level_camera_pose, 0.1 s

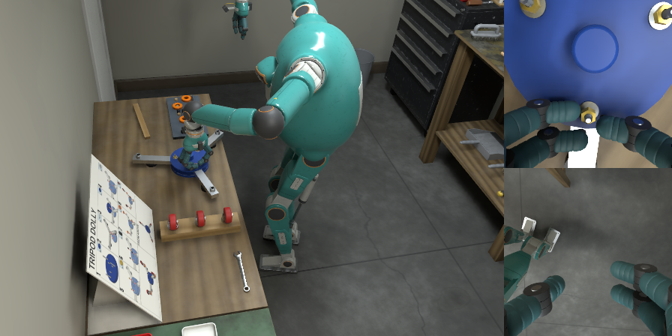R -2 977 2021, 0 100 0, -35 0 94, 40, tips 0 -29 145, 12 28 146, -12 28 146. L -140 1148 1311, 1 100 0, 84 -1 54, 8, tips 0 15 130, 12 -14 131, -12 -7 128. Base. Camera 1187, 3 66 75, 100 -5 0
R499744755500600500465500594040t500500500i500500500m500500500 L465787578501600500584499554008t500500500i500500500m500500500 B500500500

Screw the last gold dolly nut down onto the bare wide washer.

R499744755500600500465500594039m500501500 L466787578500600501547499588010t500499499i500501499m500496502
